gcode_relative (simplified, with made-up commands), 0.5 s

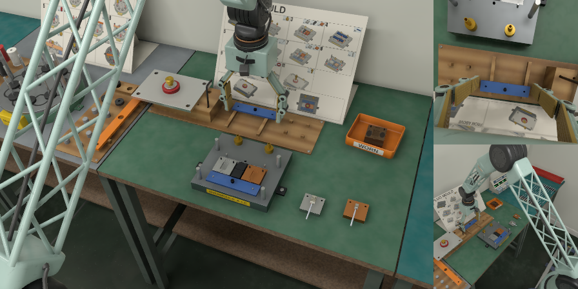R 830 -61 808, 0 0 -100, -1 100 0, 149. Base. Camera -55 -458 1672, 60 36 -72, 44 -90 -9

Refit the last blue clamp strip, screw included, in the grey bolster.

G91 G1 X0.0 Y0.0 Z-0.1 A0.0 B0.1 C-0.3 S130.3
